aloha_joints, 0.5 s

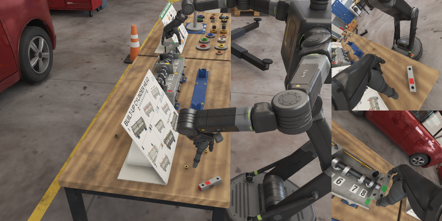R joints 91 50 -100 61 88 -50 14, 628 -407 213, -8 0 -100, 100 0 -8, 61, tips 16 -4 125, 15 98 126, 6 45 62, -10 42 56, -22 41 51. L joints 61 69 -79 81 115 -82 -111, 364 406 98, 3 6 -100, 43 90 7, 71, tips 15 12 123, 15 -104 124, 7 -44 74, -10 -40 66, -21 -39 60. Torso joints 376. Base. Camera 329 1268 860, 17 -82 -55, -98 -19 -1
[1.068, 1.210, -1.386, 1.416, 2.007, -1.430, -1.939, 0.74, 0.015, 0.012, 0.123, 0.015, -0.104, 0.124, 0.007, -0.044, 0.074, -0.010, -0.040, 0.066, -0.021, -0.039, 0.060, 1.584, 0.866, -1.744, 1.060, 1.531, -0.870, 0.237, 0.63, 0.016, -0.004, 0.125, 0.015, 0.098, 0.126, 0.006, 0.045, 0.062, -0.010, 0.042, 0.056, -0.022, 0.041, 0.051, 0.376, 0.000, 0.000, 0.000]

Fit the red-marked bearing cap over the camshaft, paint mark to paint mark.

[1.060, 1.189, -1.467, 1.349, 1.910, -1.534, -2.320, 0.74, 0.016, 0.012, 0.123, 0.016, -0.106, 0.124, 0.007, -0.044, 0.075, -0.010, -0.040, 0.066, -0.022, -0.039, 0.059, 1.585, 0.866, -1.743, 1.061, 1.531, -0.872, 0.238, 0.47, 0.017, 0.025, 0.125, 0.015, 0.075, 0.128, 0.006, 0.045, 0.062, -0.010, 0.043, 0.055, -0.021, 0.041, 0.052, 0.376, 0.000, 0.000, 0.000]
